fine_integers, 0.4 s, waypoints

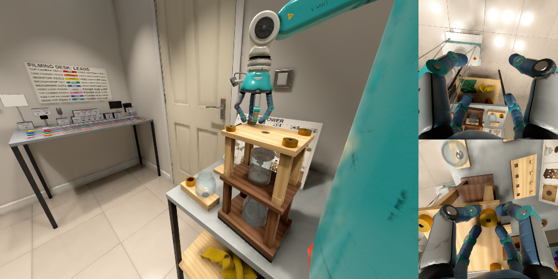R 303 -471 321, 1 0 -100, -85 -53 -1, 34, tips 0 -23 123, 23 0 123, 0 24 124, -24 0 124. L 307 320 453, 1 0 -100, 63 77 0, 77, tips 0 45 123, 45 0 123, 0 -46 123, -46 0 123. Base. Head -50 20. Camera 136 -71 406, 61 -72 -34, -77 -64 0
30323,-47116,32066,-27357,15251,-122,3367,0,-2306,12277,2300,0,12278,0,2401,12354,-2357,0,12369,30679,31997,45308,10545,29536,10,7749,0,4536,12269,4506,0,12268,0,-4553,12281,-4604,0,12333,0,0,0,-8712,3481

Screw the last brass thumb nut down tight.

30324,-47154,32068,-31330,1070,-116,3378,0,-2291,12245,2358,0,12254,0,2459,12273,-2430,0,12294,30673,31986,45312,10546,29536,11,7774,0,4528,12272,4526,0,12253,0,-4615,12275,-4596,0,12340,9,0,1,-8705,3483
